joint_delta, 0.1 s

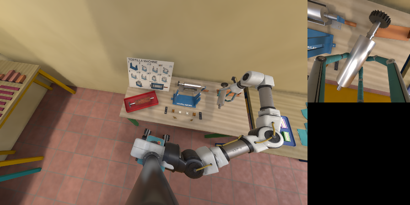R joints 113 58 -113 62 -79 89 -80, 616 -476 179, 0 0 -100, -15 -99 0, 49, tips 0 -40 199, 18 19 197, -18 19 197. Torso joints 318. Base. Camera 85 3 1017, 34 11 -93, 28 -96 -1

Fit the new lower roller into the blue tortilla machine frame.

R521489520551501529364485t500523496i490485496m510485496 B500500500
